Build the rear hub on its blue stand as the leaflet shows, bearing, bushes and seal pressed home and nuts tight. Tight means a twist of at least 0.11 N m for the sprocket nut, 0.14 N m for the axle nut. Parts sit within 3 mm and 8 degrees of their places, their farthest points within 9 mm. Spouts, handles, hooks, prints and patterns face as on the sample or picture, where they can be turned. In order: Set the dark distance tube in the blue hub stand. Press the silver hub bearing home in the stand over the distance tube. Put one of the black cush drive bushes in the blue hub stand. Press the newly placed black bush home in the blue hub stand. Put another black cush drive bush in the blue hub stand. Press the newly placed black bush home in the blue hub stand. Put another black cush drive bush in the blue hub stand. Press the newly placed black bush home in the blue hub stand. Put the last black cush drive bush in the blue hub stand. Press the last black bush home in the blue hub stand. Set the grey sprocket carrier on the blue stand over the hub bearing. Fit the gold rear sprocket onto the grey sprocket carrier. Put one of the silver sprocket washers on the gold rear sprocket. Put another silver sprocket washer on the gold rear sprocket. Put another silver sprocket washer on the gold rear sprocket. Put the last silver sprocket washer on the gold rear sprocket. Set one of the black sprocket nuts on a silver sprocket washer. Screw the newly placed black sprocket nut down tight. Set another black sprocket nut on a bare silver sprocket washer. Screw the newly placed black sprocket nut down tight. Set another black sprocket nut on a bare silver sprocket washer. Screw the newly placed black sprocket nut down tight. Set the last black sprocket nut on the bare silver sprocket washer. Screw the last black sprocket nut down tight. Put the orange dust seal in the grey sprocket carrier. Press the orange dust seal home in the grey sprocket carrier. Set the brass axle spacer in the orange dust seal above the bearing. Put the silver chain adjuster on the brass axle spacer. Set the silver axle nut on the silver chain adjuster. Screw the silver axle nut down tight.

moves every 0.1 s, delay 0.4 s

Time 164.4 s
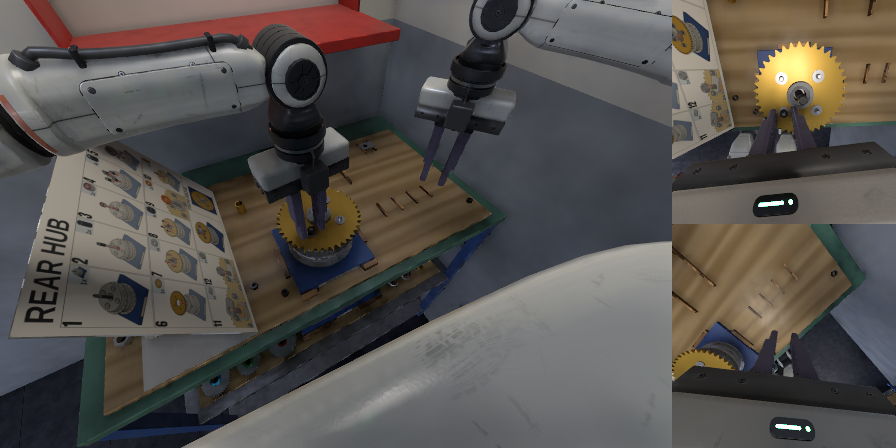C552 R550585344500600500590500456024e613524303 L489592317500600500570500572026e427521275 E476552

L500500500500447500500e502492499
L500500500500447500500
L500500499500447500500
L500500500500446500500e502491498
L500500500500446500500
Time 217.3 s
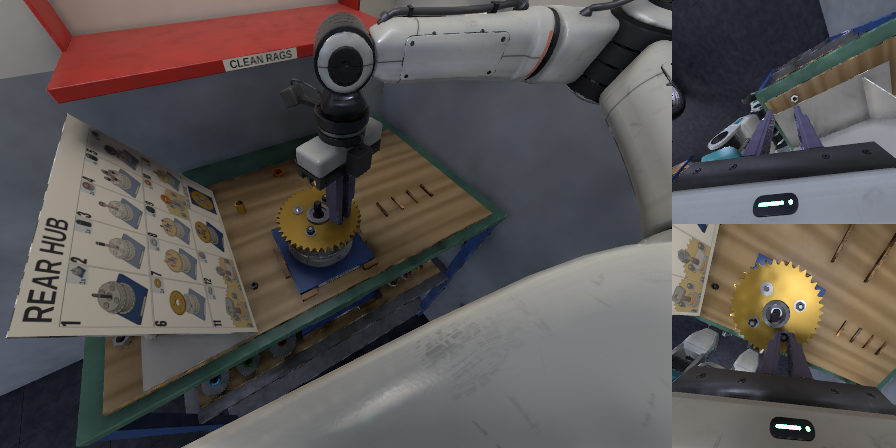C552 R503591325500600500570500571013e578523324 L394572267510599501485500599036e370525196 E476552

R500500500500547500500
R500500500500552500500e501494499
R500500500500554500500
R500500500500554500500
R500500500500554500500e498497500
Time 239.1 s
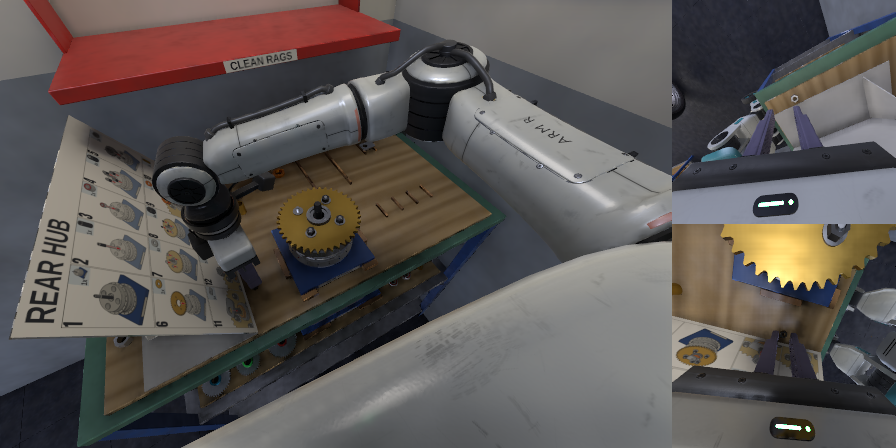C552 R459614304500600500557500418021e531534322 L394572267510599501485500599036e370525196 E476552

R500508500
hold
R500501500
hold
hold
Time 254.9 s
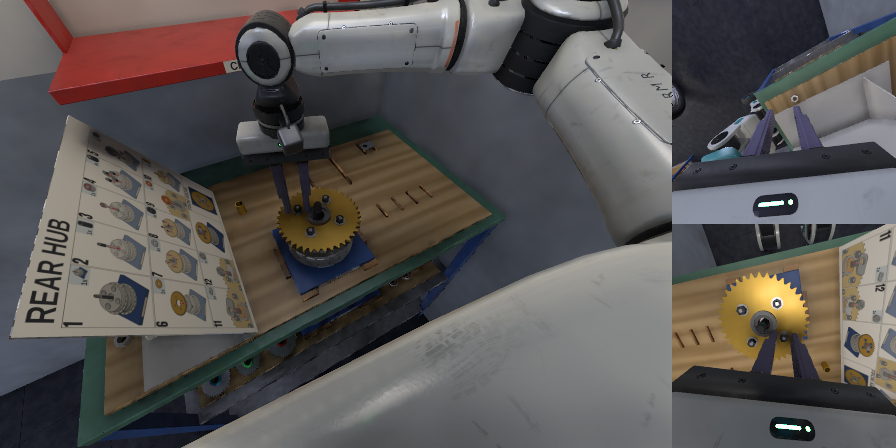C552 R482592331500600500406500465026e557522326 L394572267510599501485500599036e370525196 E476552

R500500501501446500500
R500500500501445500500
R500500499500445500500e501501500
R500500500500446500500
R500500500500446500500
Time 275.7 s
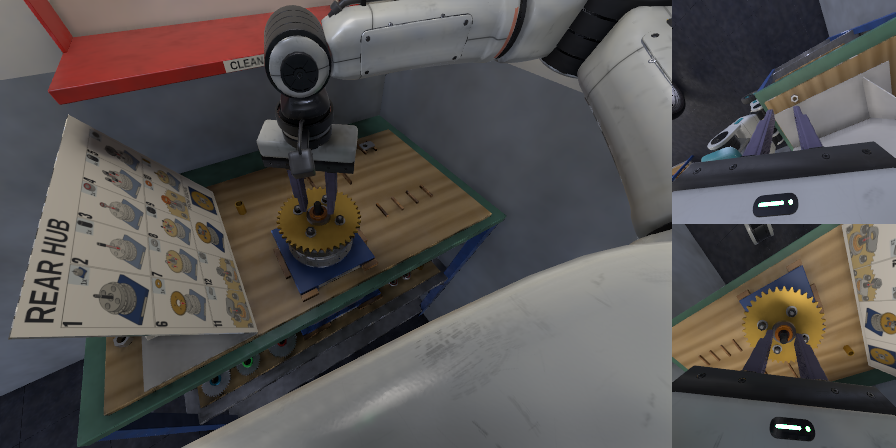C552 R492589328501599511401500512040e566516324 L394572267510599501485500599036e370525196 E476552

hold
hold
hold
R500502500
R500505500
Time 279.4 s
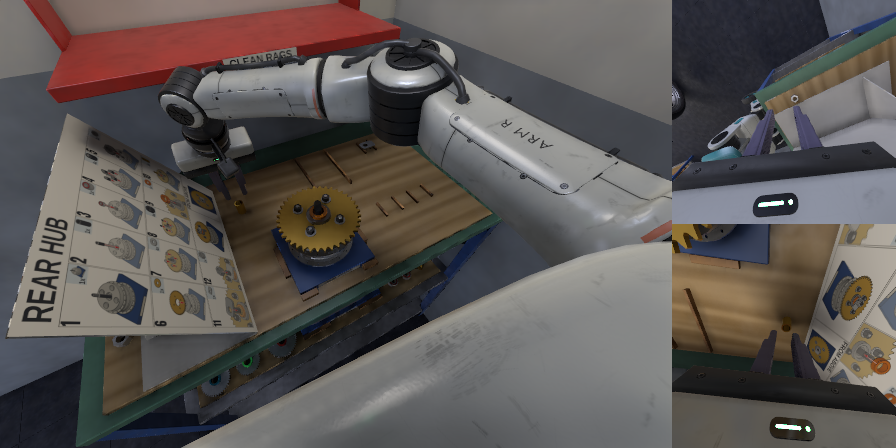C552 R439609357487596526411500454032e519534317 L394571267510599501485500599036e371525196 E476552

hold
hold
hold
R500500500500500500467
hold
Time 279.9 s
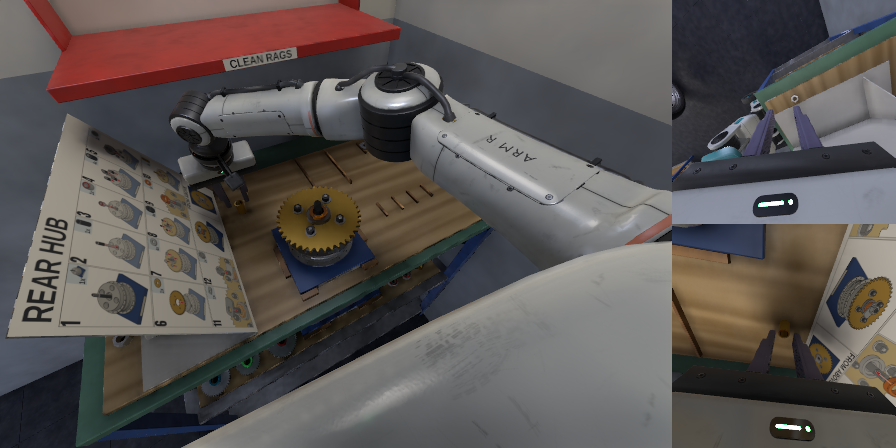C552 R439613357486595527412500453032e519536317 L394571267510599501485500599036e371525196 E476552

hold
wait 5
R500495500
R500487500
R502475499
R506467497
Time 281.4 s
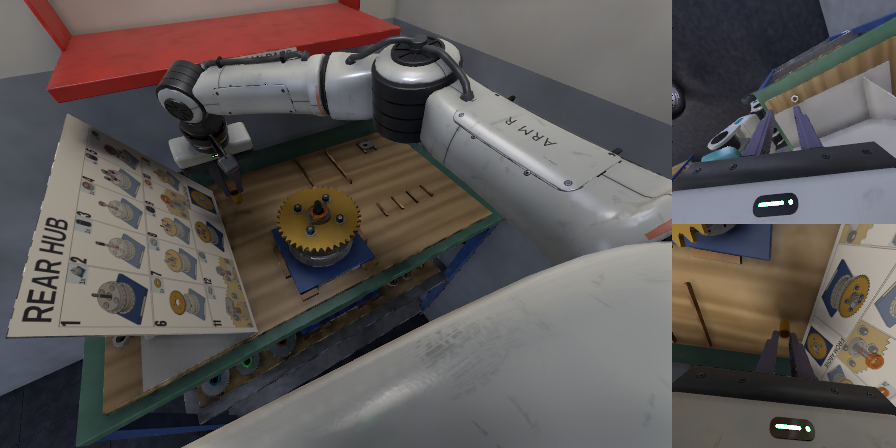C552 R442600355485595527412500453019e525527319 L394572267510599501485500599036e371525196 E476552

R536469481
R536469481e535479500
R536470481e535479497
R539475481
R541481480
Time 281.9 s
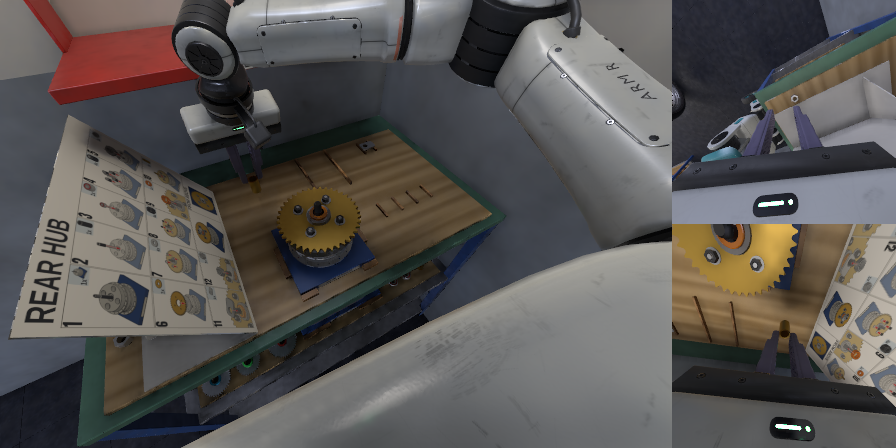C552 R459584347485595528412500453019e542517324 L394572267510599501485500599036e371525196 E476552

R540489479
R537498481
R528508486
R518515491
R508515495
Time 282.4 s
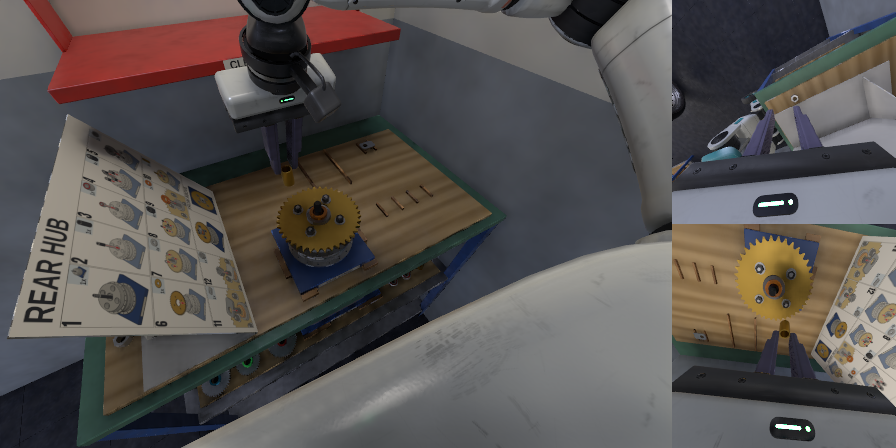C552 R482569335485595528412500453019e567508322 L394572267510599501485500599036e370525196 E476552

R502511498
hold
hold
hold
hold
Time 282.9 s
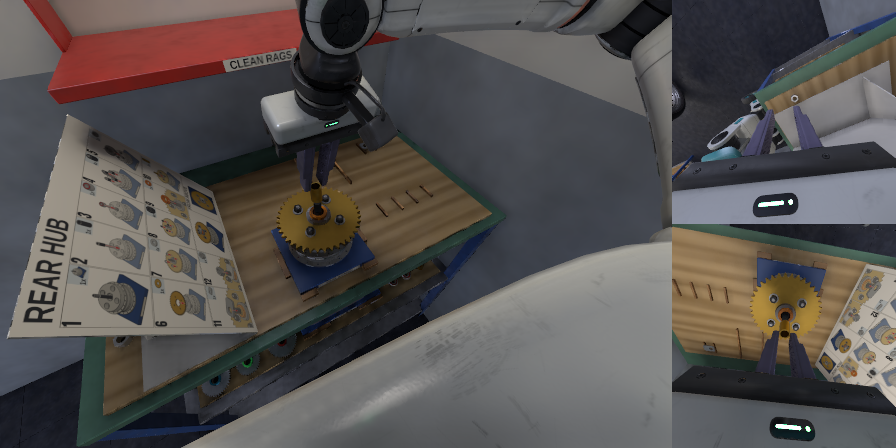C552 R491575330486595527412500453019e576511322 L394572267510599501485500599036e371525196 E476552

hold
R500503500
R500506499e500499500
R500510499
R500512500
R500514500
R500513500
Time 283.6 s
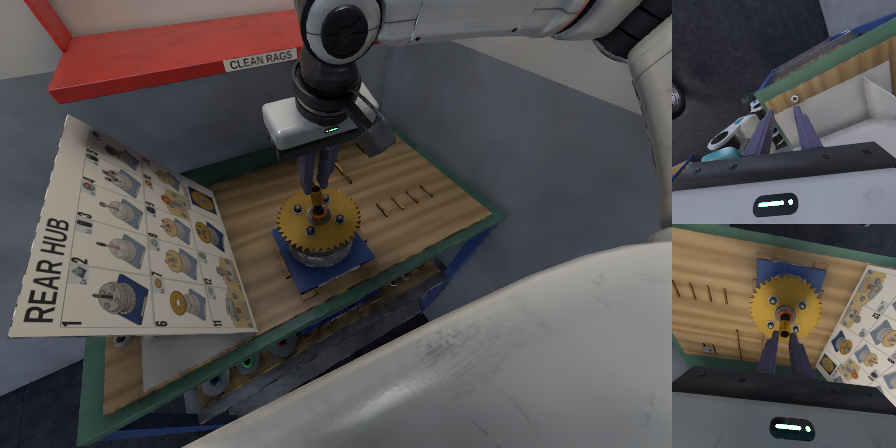C552 R491577330486595527412500453019e575511322 L394572267510599501485500599036e371525196 E476552

R500513500
R500514500
R500515500
R500517500
R500515500
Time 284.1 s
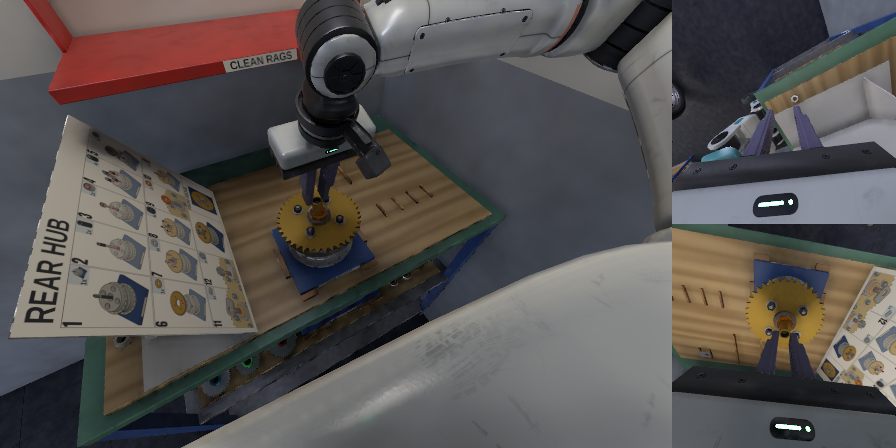C552 R491583330486595527412500453019e575514322 L394572267510599501485500599036e370525196 E476552

R500512500
R500508500
hold
hold
R500504499
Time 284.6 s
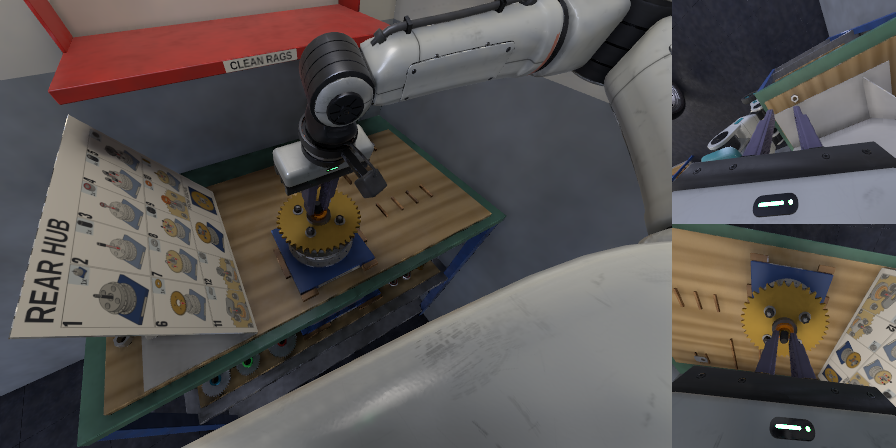C552 R491590330485595528412500453019e575518324 L394572267510599501485500599036e370525196 E476552

R500501499499500500510
R500500499500500500507
R500500499500500500500
hold
hold
hold
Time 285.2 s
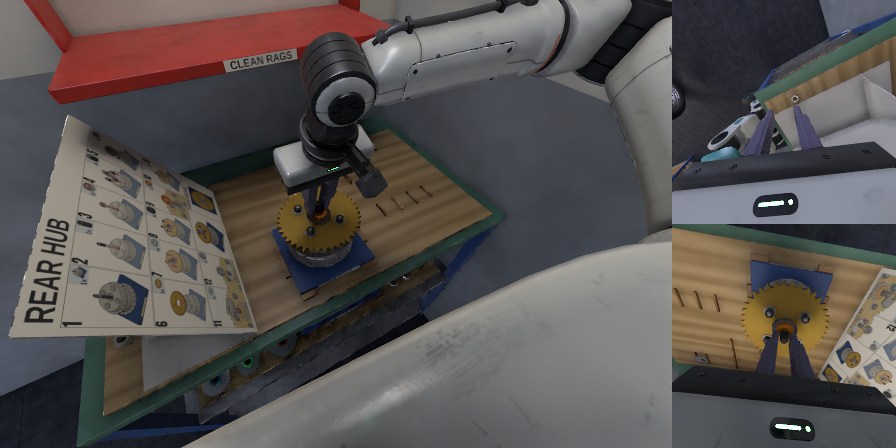C552 R491589330485595528412500453029e575517323 L394572267510599501485500599036e370525196 E476552

R500494500e501495499
R500487502e500490497
R503480509
R507478517501500501507
R511489530503500502500
R516505541503500501500
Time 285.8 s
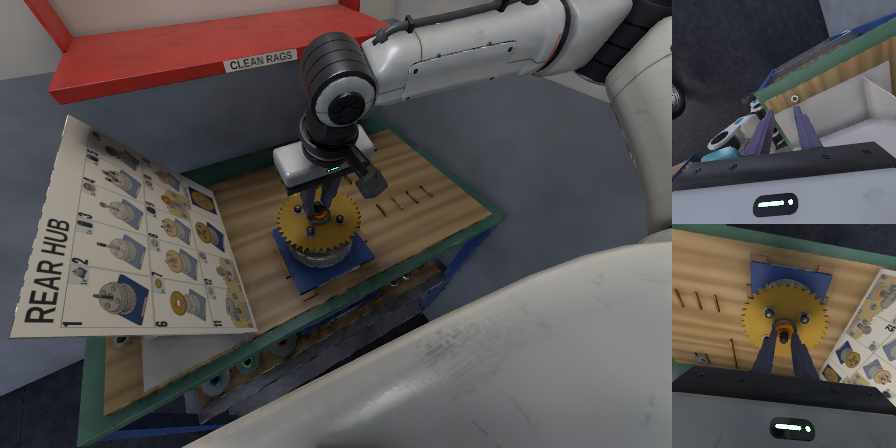C552 R491588330485595527412500453026e575515323 L394572267510599501485500599036e370525196 E476552

R518513545503500501500
R517514546504500502510
R517514545504500502500
R518514545504500502500e514509496
R517514545504500502500
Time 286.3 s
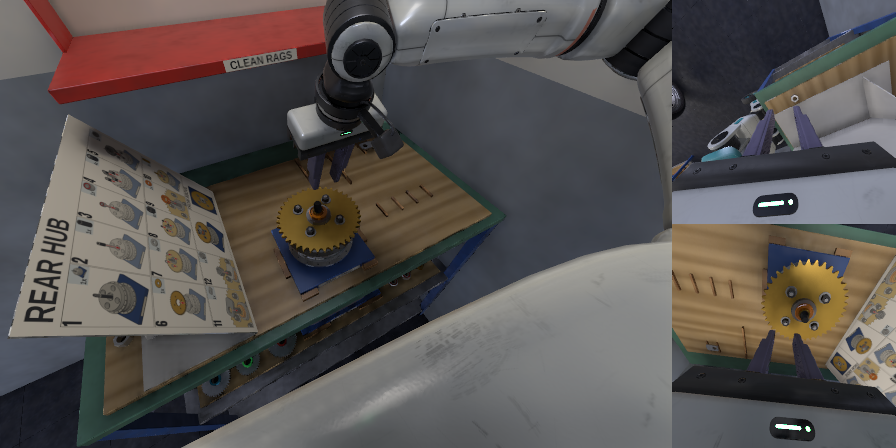C552 R497583345484594530412500453033e585518321 L394572267510599501485500599036e371525196 E476552

R517514545504500502510
R517514545504501502500
R517514545504501502500
R517514545504500502500
R516514545504500502500e497508502
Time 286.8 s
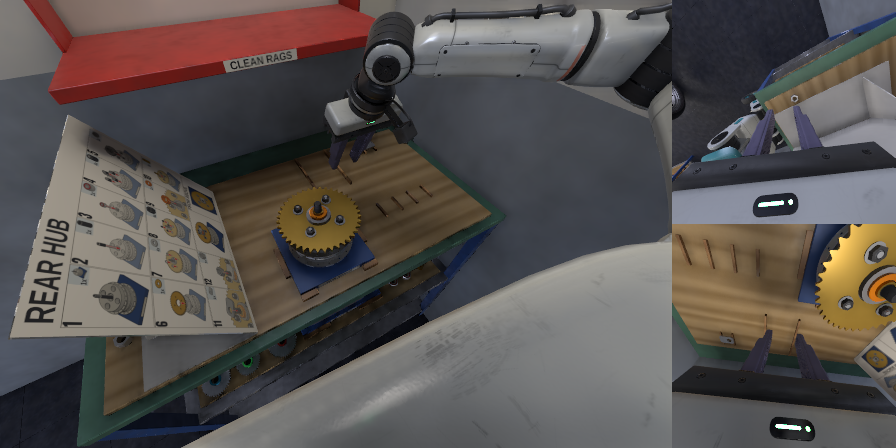C552 R506590368480591536412500452043e590523319 L394572267510599501485500599036e370525196 E476552

R515516545503500501500e490508505
R514517545503500501507e487511506
R513519545e481515508
R512519544e473515510
R510519541
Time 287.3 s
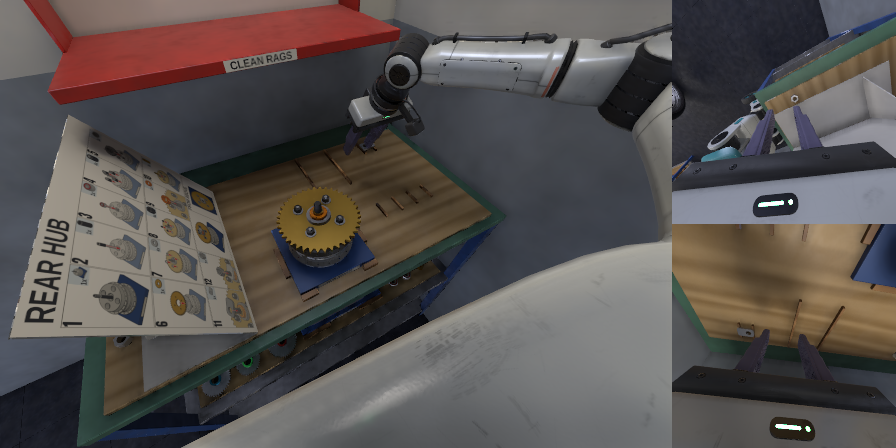C552 R516599393477588542412500453053e591529320 L394572267510599501485500599036e370525196 E476552

R508517538
R506518529
R503519519
R500516510
R499511503
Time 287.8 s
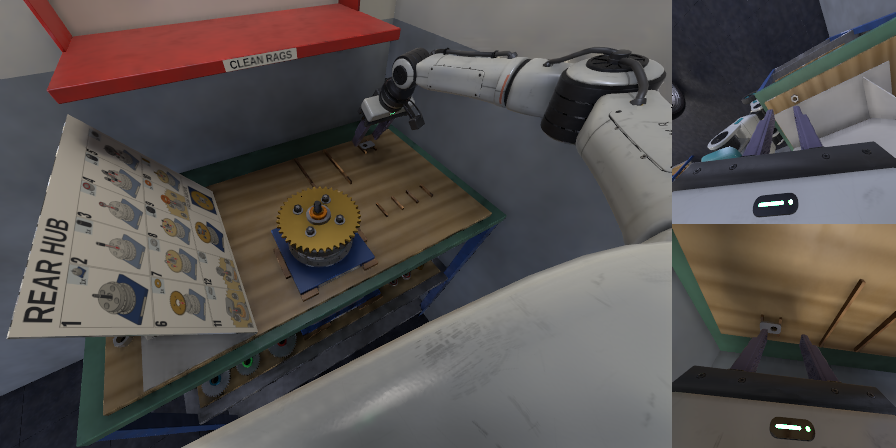C552 R525610420477587543412500453060e573539326 L394572267510599501485500599036e371525196 E476552

R499505501
hold
hold
hold
hold
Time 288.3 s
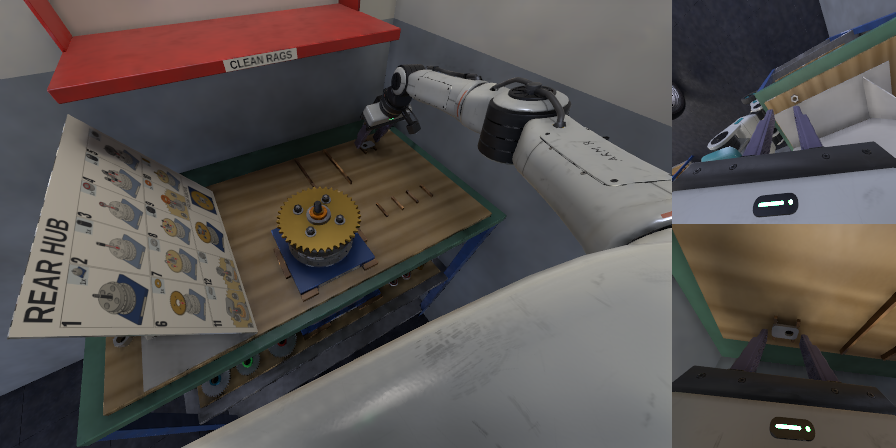C552 R527618427477587544412500453060e563546326 L394572267510599501485500599036e371525196 E476552

R500500500500500500460
R500500500500500500460
R500500500500500500460
hold
R500500500500500500490
R500500500500500500490
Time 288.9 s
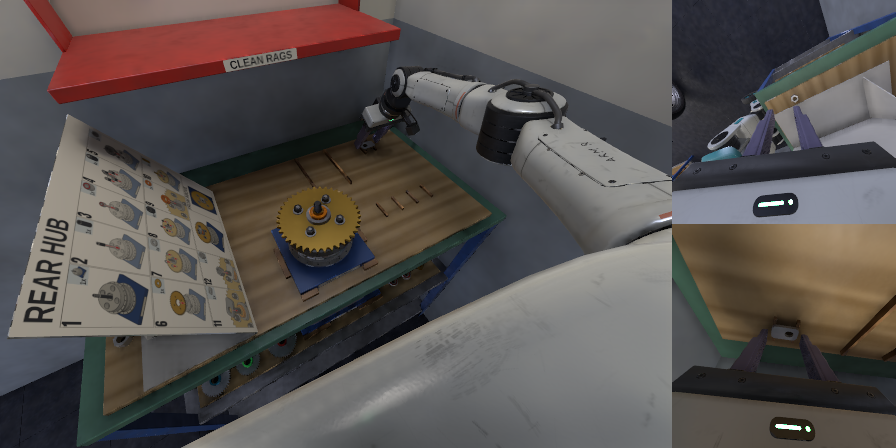C552 R526618427477587544412500453060e563546326 L394572267510599501485500599036e370525196 E476552

R500500500500500500490
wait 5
R500494498
R498487495
R495482486 L500500500
R492481476
R490479467
R487476460e535476492
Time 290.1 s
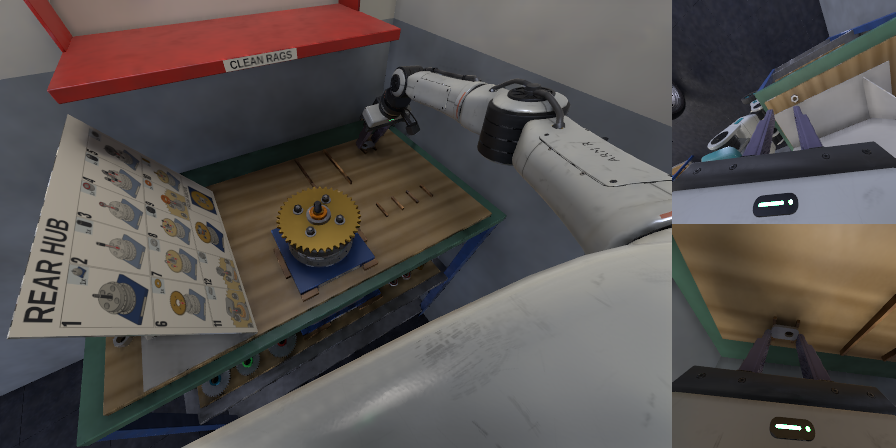C552 R526616426477587544412500453046e566544326 L394572267510599501485500599036e371525196 E476552

R485474455e528475491
R484474454
R484475454
R484473455
R484473455
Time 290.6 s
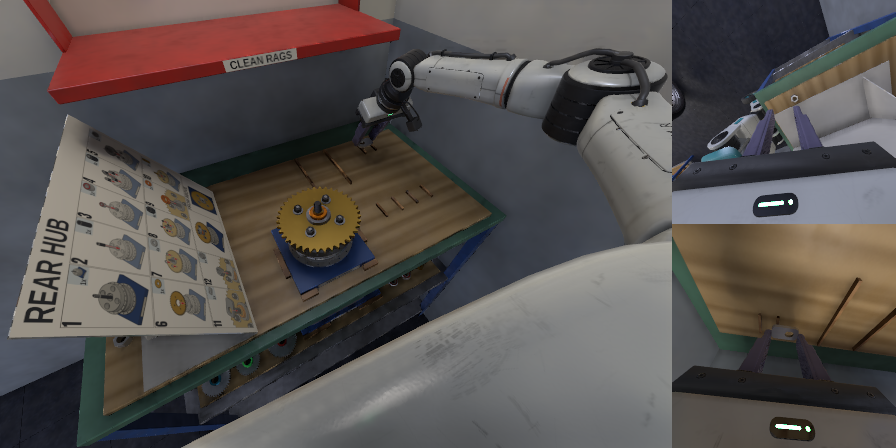C552 R521606412477586545412501453046e582535323 L394572267510599501485500599036e370525196 E476552

R484473455
R484474454
R484474454
R484477454e499484498
R483480452
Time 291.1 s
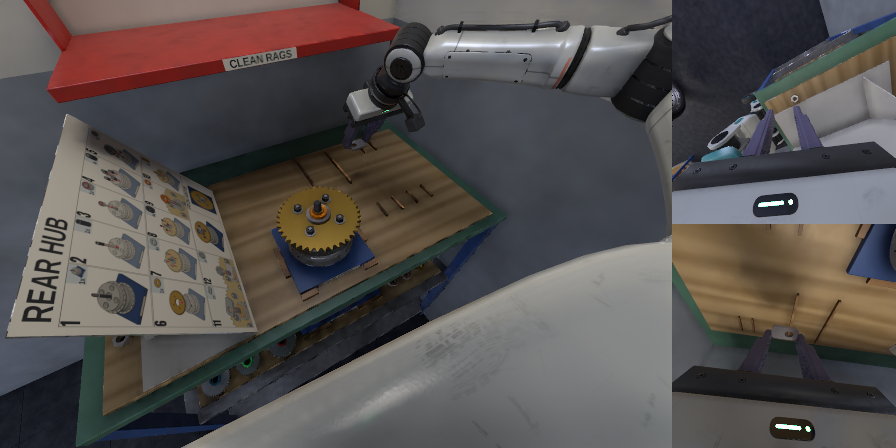C552 R512589385477586545412500453046e594524318 L394571267510599501485500599036e370525196 E476552

R482485450
R482491450
R482495451
R483498452e480487505
R486504460
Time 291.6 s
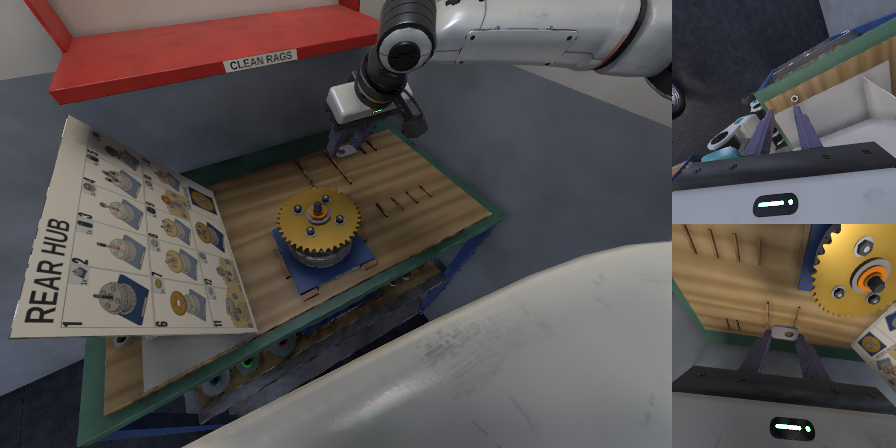C552 R503578358477586545412500453046e592517317 L394572267510599501485500599036e370525196 E476552

R490512471
R494515483
R497513493
R499509499
R500504500
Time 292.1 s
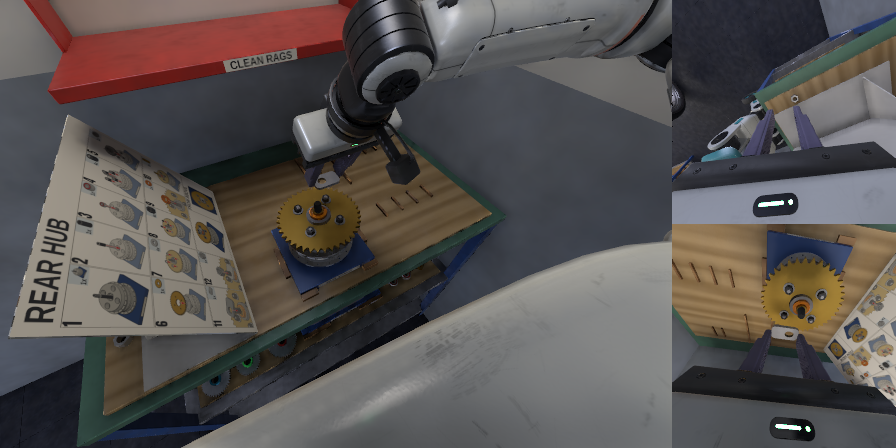C552 R494577334477586545412501453046e582513320 L394572267510599501485500599036e371525196 E476552

hold
hold
hold
hold
R500502500
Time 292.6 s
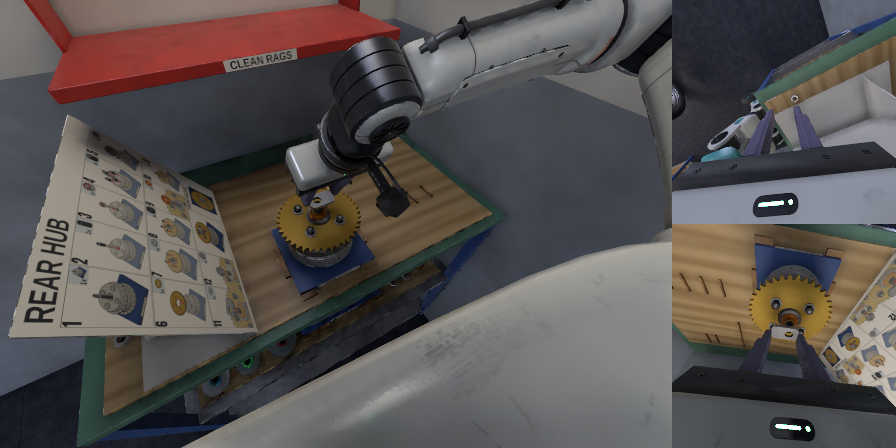C552 R493582331477587544412500453046e581514321 L394572267510599501485500599036e371525196 E476552

R500505500
R500509500
R500511499
R500510500
R501508500
R501505500
hold
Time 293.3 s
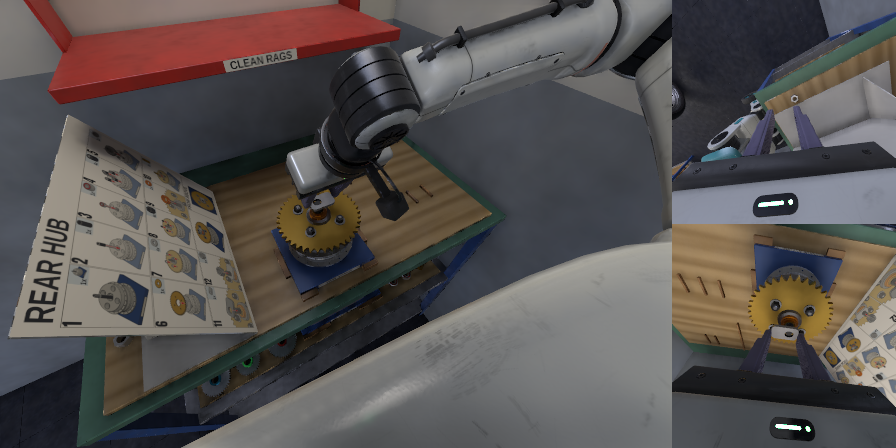C552 R493584331477587544412500453046e581516321 L394572267510599501485500599036e370525196 E476552

hold
R500501500500500500510
R500500500500500500507
hold
hold
hold
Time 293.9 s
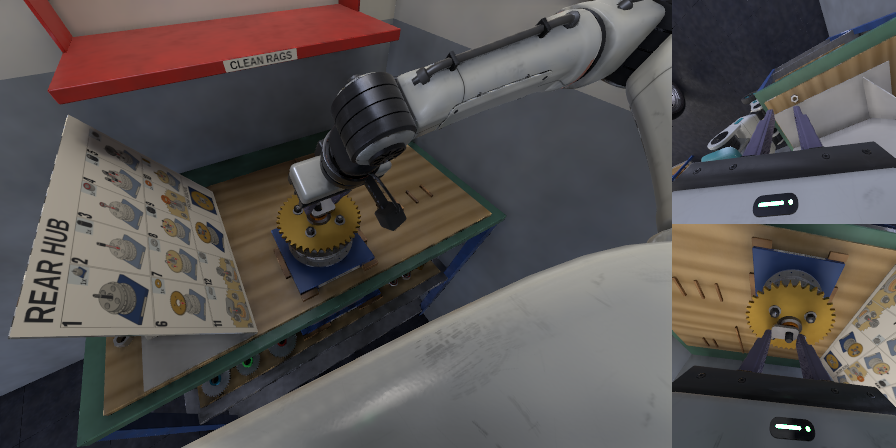C552 R493588331477587544412500453046e580518322 L394572267510599501485500599036e370525196 E476552

hold
hold
hold
hold
hold
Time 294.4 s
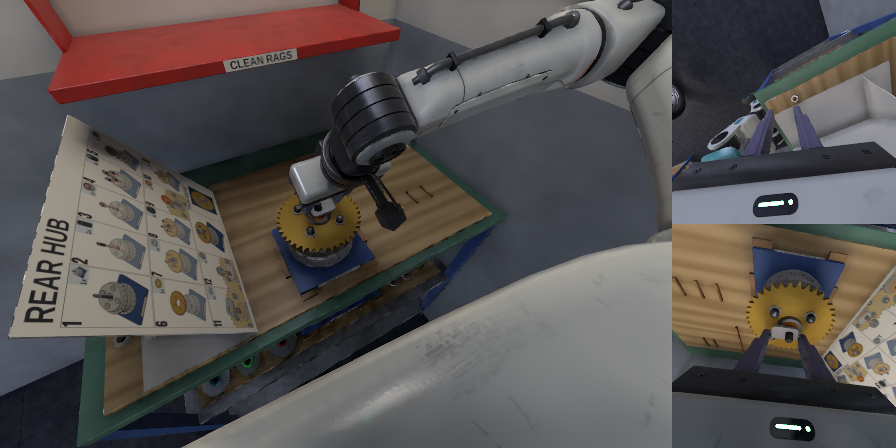C552 R493588331477587544412500453053e580517322 L394572267510599501485500599036e370525196 E476552

R500495500 L498502503500491501500
R501488501 L495504506499481503500
R508480504498500499500 L492507509498473504500
R518477509496500498500e522489489 L491509511498468505500
R529485515493500496500 L491510511497466505500
R538496519491500495500 L490510511496466505500e501493516
R542504521490500495500 L490510512496466504500
R542508521490500494500 L491509512496466504500
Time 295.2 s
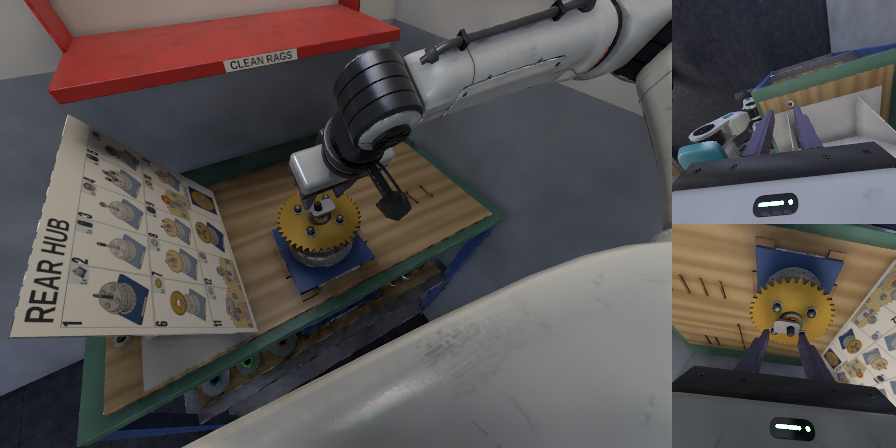C552 R496581332477588542412500453053e586514319 L392574270505600502454501589036e370525199 E476552

R541511521490500494500 L492510510495466503500
R541514521490500494500e516508491 L492511509495466502500
R541515520491500494500e511505493 L494511509495466501500
R540514519491500494500 L497512508494466501500
R537513519491500495500 L499513507494466500500
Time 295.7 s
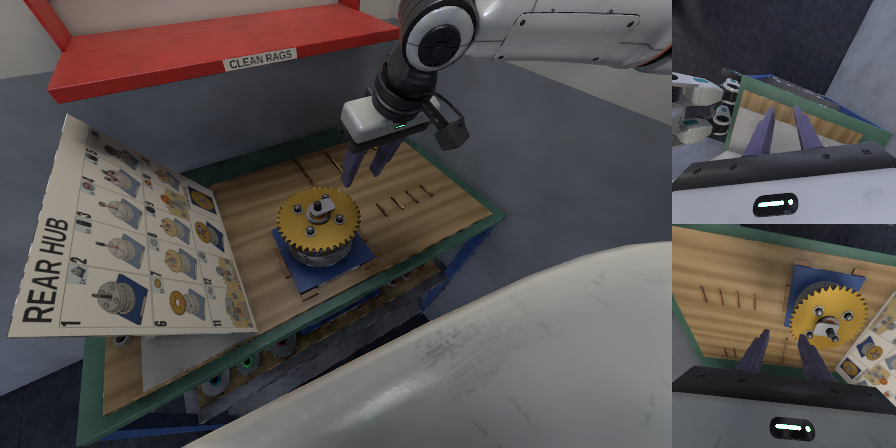C552 R517581343486596526412500453053e602520312 L387580277498600494409500542036e371522209 E476552

R534512518492500495500 L501514506495466499500
R529510514494500495500 L504516504495466498500
R522507511495500496500 L507517502495466498500e501503504
R514506507 L511518500496467497500
R508504504499500499500 L516519498497467497500
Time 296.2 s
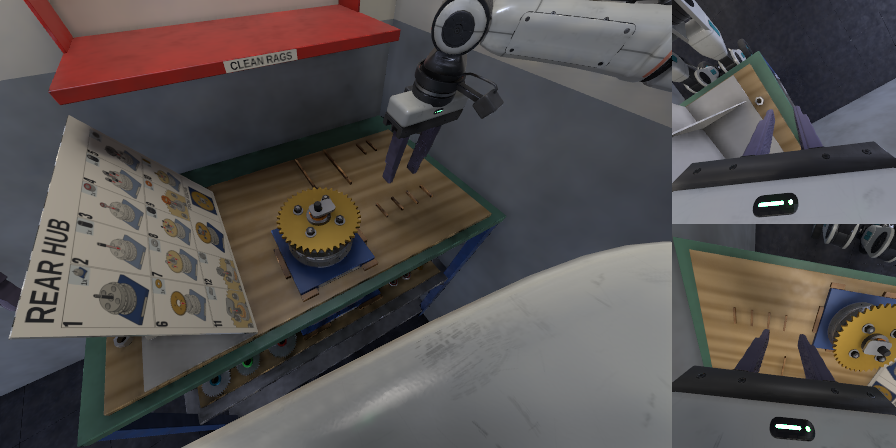C552 R539589354495600507412499452053e606524309 L384587281504598483403500477036e372524218 E476552

L518521495497466496500
R501500500500501499500 L520522495497466495500
R500500500 L521522495497466494500
R500500501500500500500 L521522495498466494500e496509476
L520523495499466495500e497507474
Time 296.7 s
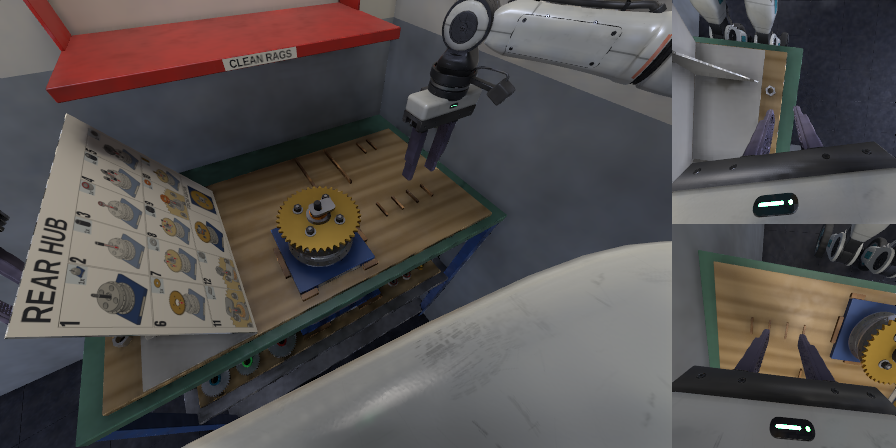C552 R548592358499600500412500452053e606525309 L390595281519596482432500427036e372526219 E476552

L519525496500469495500e498508474
L514526497500477496500
R499499500 L508525498500486497500
L504519499500493498500
L501511499
